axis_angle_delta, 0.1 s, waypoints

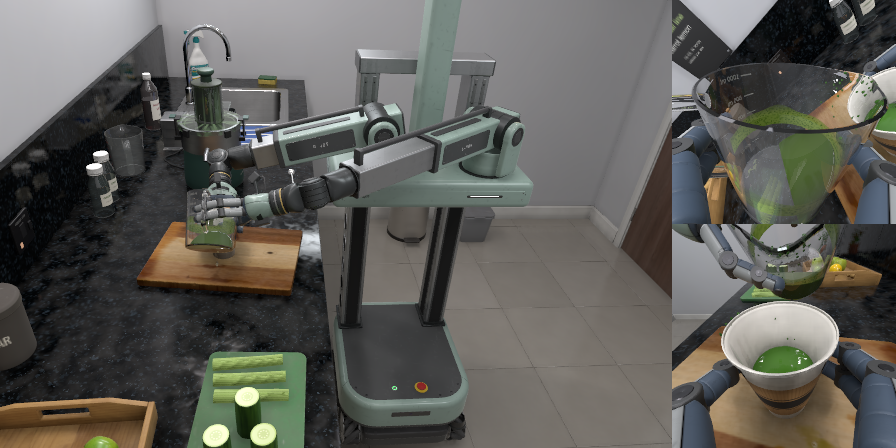R 296 -602 92, 93 10 -34, 10 -99 0, 71, tips 0 -46 146, 12 43 147, -12 41 146. L 409 -603 189, -8 -94 -32, -68 29 -68, 107, tips 0 64 146, 12 -60 147, -12 -59 147. Camera 1415 -429 797, -85 9 -52, 8 100 5

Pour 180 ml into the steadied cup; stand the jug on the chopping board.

right position: -0.1 -0.1 0.1; rotation: -0.06 0.02 1.00 0.7; gripper: 6.7; thumb: 0.0 0.2 0.0; index: 0.0 -0.2 0.0; middle: 0.0 -0.1 0.0
left position: 0.3 0.6 0.8; rotation: -0.27 -0.91 0.31 0.1; gripper: 9.3; thumb: 0.0 -4.0 -0.1; index: 0.0 3.0 0.0; middle: 0.0 3.0 0.0
